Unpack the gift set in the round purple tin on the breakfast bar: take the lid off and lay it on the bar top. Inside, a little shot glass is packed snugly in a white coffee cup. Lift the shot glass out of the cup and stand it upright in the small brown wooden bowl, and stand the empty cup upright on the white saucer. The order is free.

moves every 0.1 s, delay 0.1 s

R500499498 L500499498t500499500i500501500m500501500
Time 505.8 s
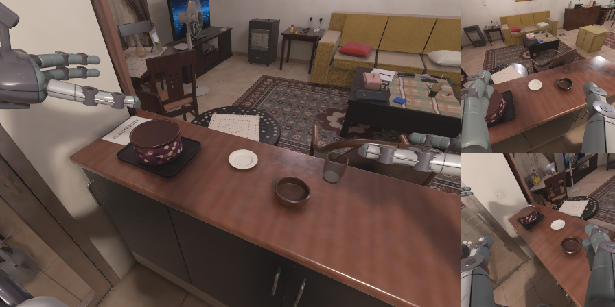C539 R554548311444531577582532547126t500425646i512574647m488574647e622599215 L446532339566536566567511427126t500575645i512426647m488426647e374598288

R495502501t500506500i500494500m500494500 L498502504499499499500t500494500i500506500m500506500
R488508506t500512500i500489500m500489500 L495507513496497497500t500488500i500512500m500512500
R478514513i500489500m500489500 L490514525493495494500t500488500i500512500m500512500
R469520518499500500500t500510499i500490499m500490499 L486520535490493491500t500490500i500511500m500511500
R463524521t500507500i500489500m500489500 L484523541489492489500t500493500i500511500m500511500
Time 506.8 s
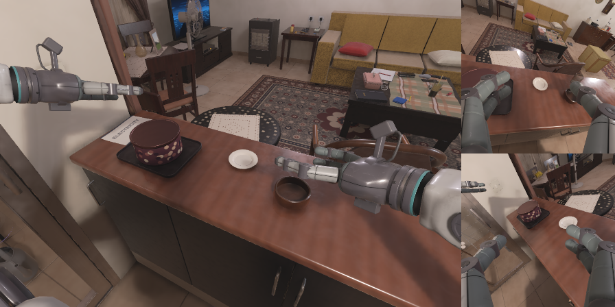C539 R526568328444533576582532547083t500446646i512546647m488546647e610607229 L434551371562540568578471445083t500554646i512454647m488454647e378605282

R463525522t500509500i500495500m500495500e474510519 L484523542489491490500t500491500i500512500m500512500
R462526522499500500500t500509500i500496500m500496500 L484524543488491490500t500491500i500512500m500512500
R462526522t500509500 L483524543488491490500t500491500i500512500m500512500
R463526521t500503499i500494499m500494499 L484524542488491490500t500491500i500511500m500511500
R463526521500499499500t500519497i500482497m500482497 L484523541489491489500t500489500i500506500m500506500
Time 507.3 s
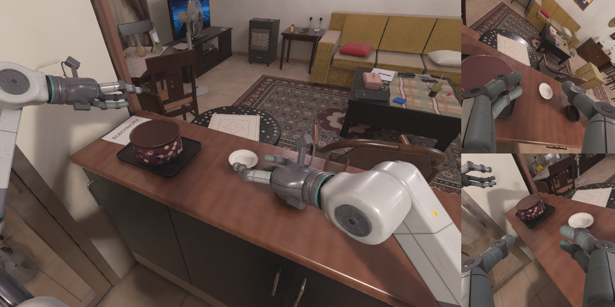C539 R506583342444535575582532547063t500458646i512538647m488538647e597612240 L425566395559544568577445468054t500542646i512471647m488471647e378603286

R463525521499499499500t500501500i500499500m500499500e469505516 L484522541489491489500t500488500i500505500m500505500
R463525521t500500501i500505501m500505501 L484523542488491490500t500487500
R463525521t500493501 L484523542488491490500t500494498i500506498m500506498
R464525521499500500500t500497500 L484523541489491490500t500481493i500516495m500516495
R466524520 L484523542489491490500t500496499i500502499m500502499e511488528
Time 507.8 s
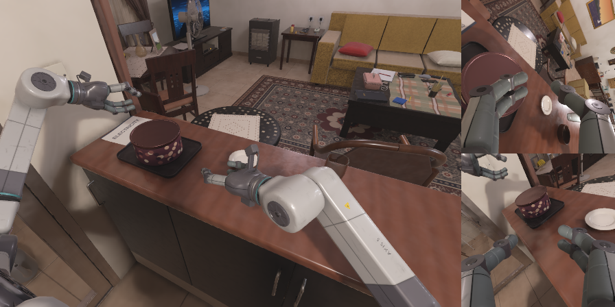C539 R485598354443536574582532547058t500461646i512537647m488537647e581614248 L416580419557548567567426495031t500526645i512479646m488479646e380597296

R473519516500500499500 L485523542489491490500t500500501i500496501m500496501e515487532
R479514511 L485523543488491489500e520484535
R489506505500500500500 L485522541489491490500e524482538
R497501500 L486520539489491491500e526476539
L489517532491493492500e523472534
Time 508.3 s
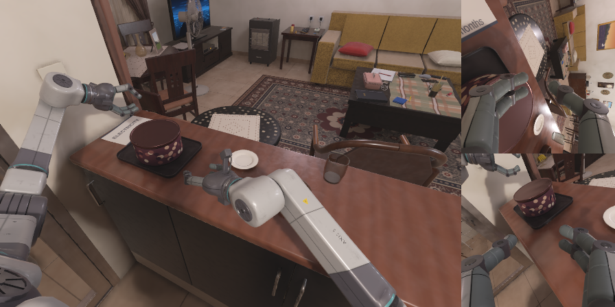C540 R474606361444538573582531547060t500461645i512538647m488538647e570613253 L407594443557551565550417522029t500524645i512478646m488478646e389589313

L492511523494495494500e519472527
R500498498 L495505512497496497500
hold
hold
hold
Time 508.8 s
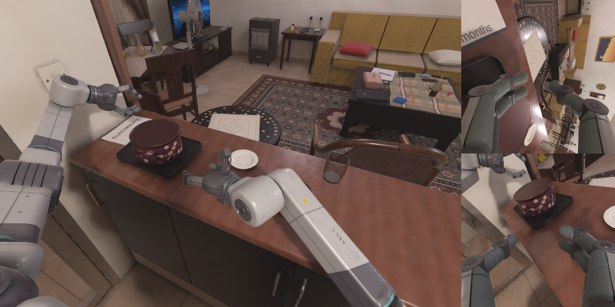C540 R473606361443538573582532547060t500461645i512538647m488538647e569613253 L404599452556552564542415533029t500524645i512478646m488478646e396579324

hold
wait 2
R501497498 L502496497
L503495496
R501497498
R501498498
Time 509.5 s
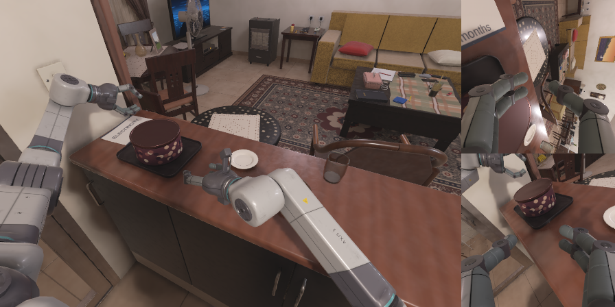C540 R474606361443537573582532547060t500461645i512538647m488538647e570613253 L404598452556552564542415533029t500524645i512478646m488478646e396579323

hold
hold
Rt500515500i500516500m500508500 L501498497
Rt500530499i500520500
Rt500531497
Rt500527495
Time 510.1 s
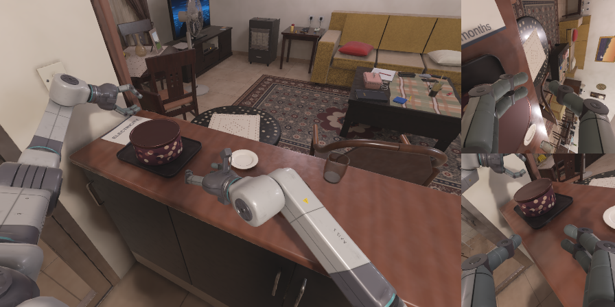C540 R474606361443538573582532547056t500473646i512549648m488543647e570613253 L404598452556553564542415533029t500524645i512478646m488478646e395580323

hold
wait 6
R500498498
hold
hold
hold
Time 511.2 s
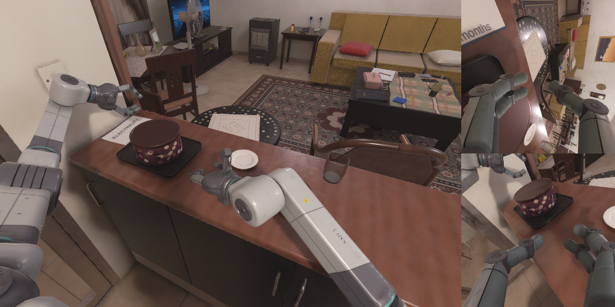C540 R474606361443538573582532547035t500500641i512558647m488546647e570613253 L404598452556552564542415533029t500524645i512478646m488478646e395579323

L501509498
L501521499
L501529499
R500499499 L502532499500500500500
R498502501501501501500 L502534497
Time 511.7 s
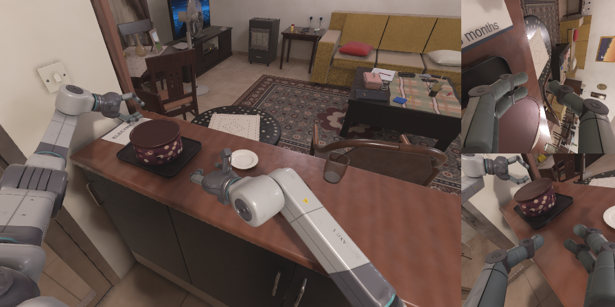C540 R474606361443538573582532547035t500500641i512558647m488546647e570613253 L404609452556553564542415533029t500524645i512478646m488478646e397581324

R495506504503501502500 L502530496
R493508505504501502500 L506520493
R493508506504502502500 L510511489
R493507506503502503500 L513503485
R493508506503501503500 L516499482
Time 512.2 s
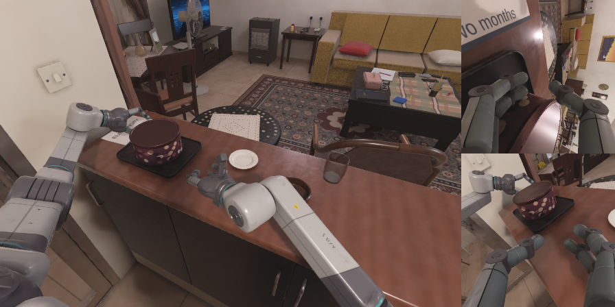C540 R470610364444532577582532547035t500500641i512558647m488546647e566615252 L407621449556553564542415533029t500524645i512478646m488478646e399588321

R493508506504501503500 L520497479e491521479
R493508505504502502500 L521497478
R493508505503502502500 L522498478
R493508506503502503500 L521498478m500499501
R493508506504502502500 L521498478
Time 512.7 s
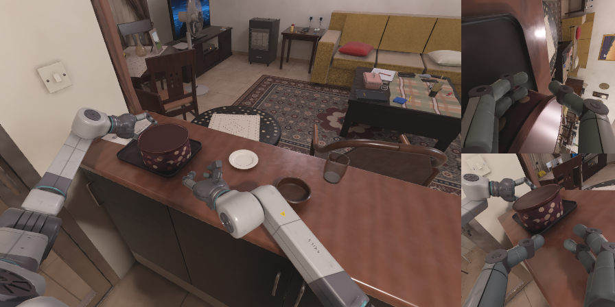C540 R466615369445525580582533546035t500500641i512558647m488546647e561616252 L418621439556553564542415533029t500524645i512478646m488477646e392598309

R493507506504501502500 L522498478
R494507506503501502500 L522498478
R495507505503501502500 L521498478
R496504502502501502500 L519498481e498507488
L516498484m500501499e500507491
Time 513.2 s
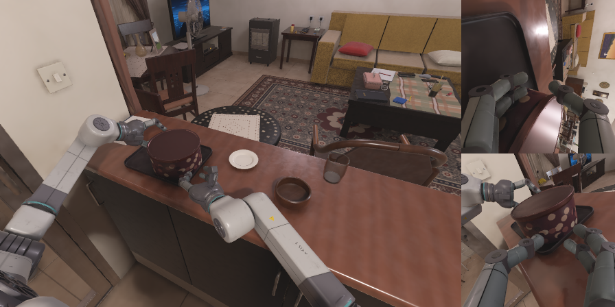C540 R463620373446518582582533547035t500500641i512558647m488546647e557616252 L429621428556553564542415533030t500524645i512478646m488476647e386603299

L509498490
L504498495
hold
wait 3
L500498499
L499498499
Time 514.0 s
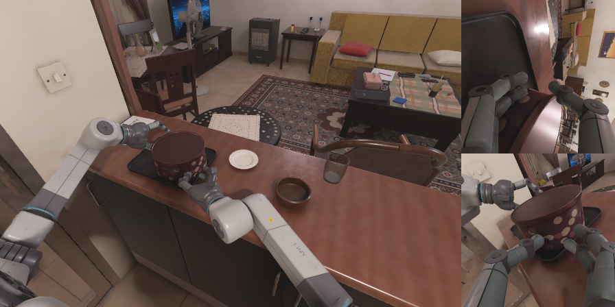C540 R462620373446517582582534546035t500500641i512558647m488546647e556616252 L432621425556553564542415533030t500524645i512478646m488477646e386605296

Lm500501500
L500498499m500500501
hold
hold
R498500506502499501500
R495503513503498502500 L500498498m500500499
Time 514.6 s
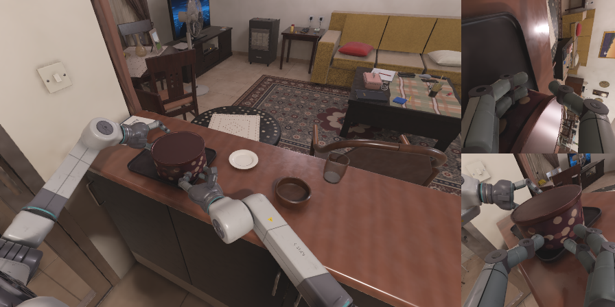C540 R462620373446517582582534546035t500500641i512558647m488546647e556616252 L432622426556553564542415533030t500524645i512478646m488477647e386604296

R494504515503497502500 L498499497500497500500
R494503512503498501500 L498500495500495500500
R495500509 L502499491500496501500
R494498505 L507497489
R496498501 L510497489
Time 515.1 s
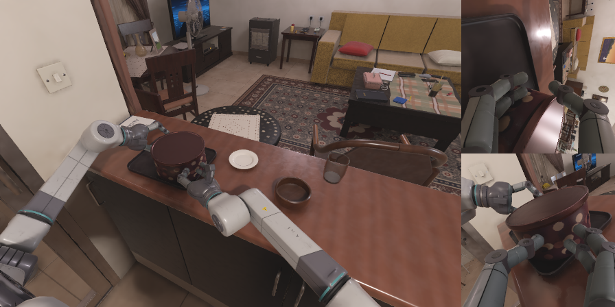C540 R459622380443512581580533551035t500500641i512558647m488546647e556606262 L432622424552553567541416535029t500524645i512478646m488477646e384605293

L513498489m500501500
R497499499m500494501 L515499488m500503500
Rt500496502m500487501 L516500486
Rt500492505i500499499m500479501 L517500485m500505499
R490497500500497502500t500486509i500497500m500477502 L518501484m500506499
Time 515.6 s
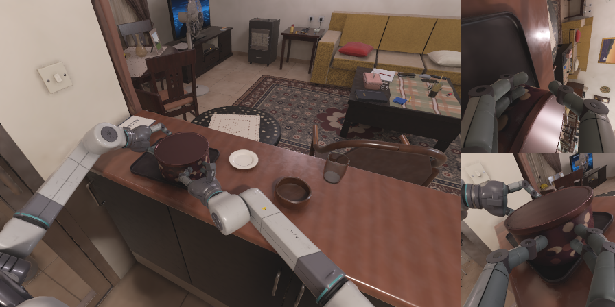C539 R461622381445513583581532549035t500504637i512559647m488555645e555608261 L434621421551552568542416533031t500524645i512478646m488473647e383605291

R487495499499496505500t500481511i500496499 L517501486m500507499
R486493500497495507500t500479512i500496500 Lm500508498
R484492500496494508500 Lt500499500m500509498
R483491500497494508500 Lm500510497
R483490500497494509500 Lm500510497
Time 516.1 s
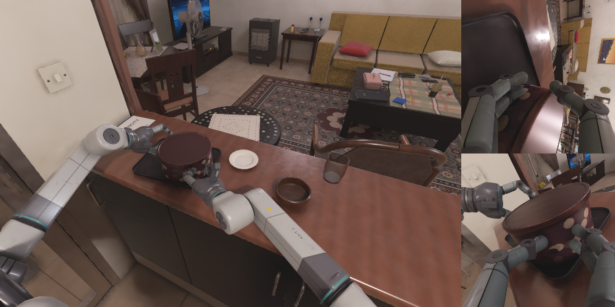C539 R463623381445515582580538546032t500504637i512555646m488552646e557608261 L436621420550552569543416533033t500525646i512478646m488473648e382605290

R482489500497494509500 Lt500498500m500511497
R482488499497494509500
R482487499497494509500 Lt500497500m500511497
R481487499497494510500 Lt500496499
R482487499497494510500 Lt500495498m500511496
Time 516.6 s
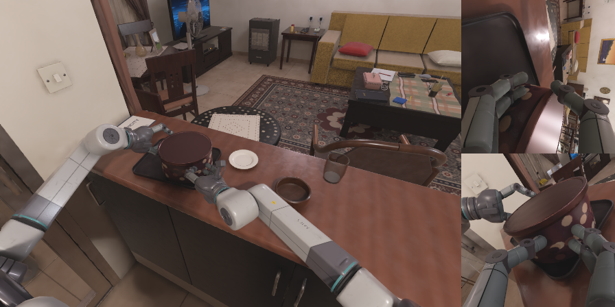C540 R464621382442516580574550544033t500503638i512554646m488552646e562601266 L436621420550552569542416533033t500527647i512478646m488475647e382604290

R482487498498494510500 Lt500494498
R482487498498494510500
R482487499498494510500 Lt500493498
R483486499498495509500 Lm500511496
R483489499500495507500
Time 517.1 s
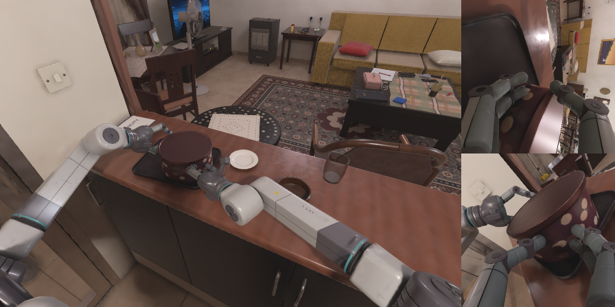C540 R465620382438516577567561542036t500501639i512554646m488554646e566592271 L435620420550552569542416533030t500524646i512478646m488477647e382604290

Lm500509496
hold
hold
R482491499501496507500 L514504487
R483490500499495509500 L514505487
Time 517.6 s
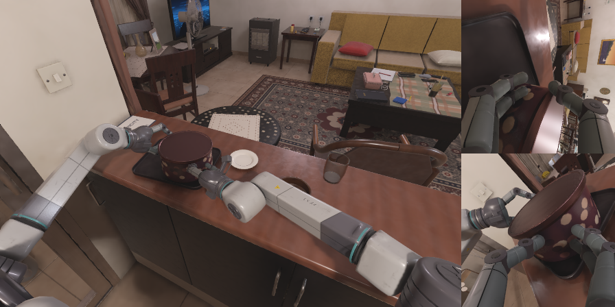C540 R465619382437517576566563541037t500500640i512554646m488554646e568588273 L435621420550552569542416533029t500523645i512478646m488478647e382604290

R484489501498495510500 L515506487m500508497
R485489501498495510500 L515507487t500497500
R485489501498495511500 L515507487
R486489502498494511500 L515507487
R486490502498494511500t500504498i500505501 Lt500499500m500504498
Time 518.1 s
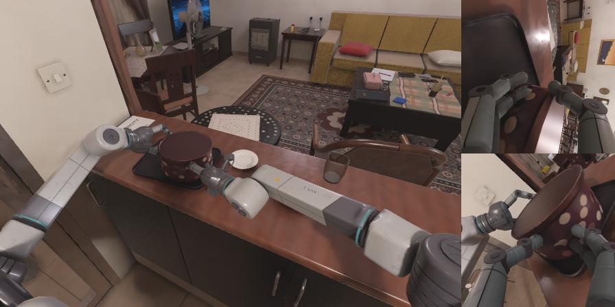C540 R466618382433517572559572537040t500497642i512554646m488554646e569577277 L435621420550552569542415533026t500522645i512478646m488481646e382605290

R486489503499494510500t500507496i500508501 Lm500503498
R486491503500495509500t500510495i500509501 Lt500499499m500501498
Rt500506496i500504501 Lm500500499
Rt500500501i500497502 Lt500500499m500499499
Rt500491506i500488501 Lt500501500
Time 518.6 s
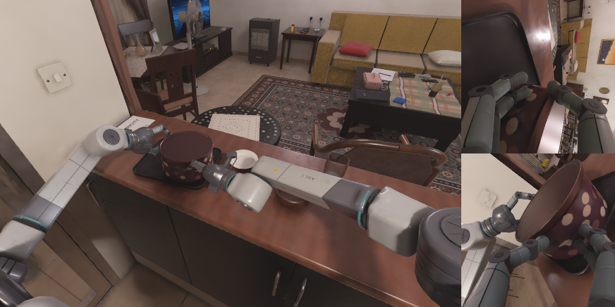C540 R466617382431519569554577533039t500507636i512565647m488560645e568568279 L436622420550552569542415533025t500522645i512478646m488482645e382605289

R486494501505496506500 L513505489m500498500
R488496500508496504500t500489506 L511505491t500503501m500498500
R490498498510497501500t500484508 L509503493497501498500m500497500
R493500495513498498500t500480508 L507501496t500504501m500497501
R496501493514498496500t500480508i500494501 L504500499498500499500t500504501m500496501
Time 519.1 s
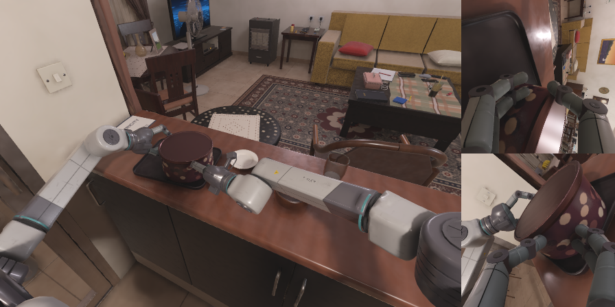C540 R466618382431519570557574536039t500501640i512559647m488555646e569571278 L436622420551552569541415534026t500522645i512478646m488480645e382605289

R499504492514499494500t500487504i500496500 L501499502498499500500m500496501
R501504491514500493500t500501500 L498497504499499500500t500503501m500496501
R501504492514500491500t500516493 L497497503500499500500t500502501m500496501
R500501493513500489500t500520491 L498498502t500499500m500499500
R499499494512500487500t500512495
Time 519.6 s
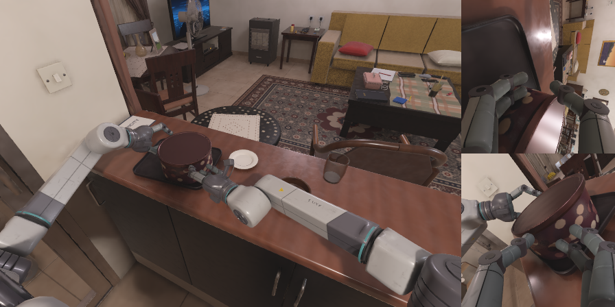C540 R467620379434513574567555550036t500489645i512552647m488533647e571587272 L435622422550553568540416536032t500526646i512478646m488476646e383604292

R499499495511500487500t500503499 L500497499m500501500
R499498496511500489500
R499498496509500491500 Lm500501500
R500498497505501494500
hold
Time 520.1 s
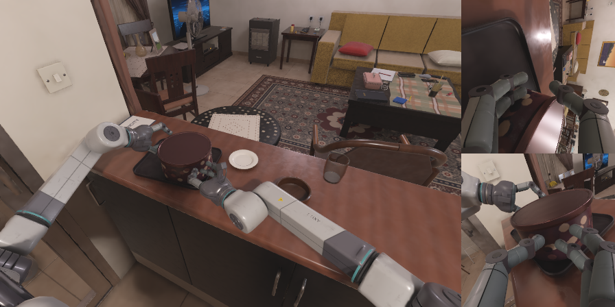C540 R466620378437512577576528558024t500500640i512552647m488532647e570597267 L435622423550553568540416536031t500525646i512478646m488476646e383604292

hold
hold
Ri500502499m500521499
Rm500522499
hold
